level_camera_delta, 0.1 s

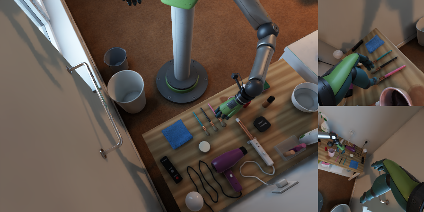R -133 471 639, 0 100 0, 24 0 -97, 96, tips 15 -12 123, 21 106 124, 4 106 125, -13 107 122, -28 104 102. L 235 1000 370, 0 100 1, 88 0 48, 29, tips 15 -25 124, 24 -69 125, 7 -69 125, -10 -40 66, -21 -39 59. Camera 1112, -9 92 38, 100 10 0

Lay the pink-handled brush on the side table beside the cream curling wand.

L501517499500500500492t500495500i500502500m500502500r500500499l500500500
